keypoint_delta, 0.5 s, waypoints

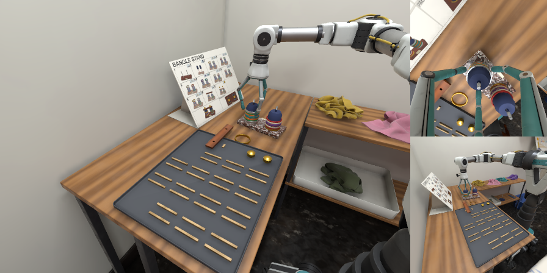R 217 410 824, 0 100 0, 93 0 -37, 70, tips 0 -41 199, 36 21 200, -36 21 200. Camera 485, 1 56 83, 100 -1 0

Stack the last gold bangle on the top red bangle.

R496452493496499500505499498t500497501i501501500m499501500
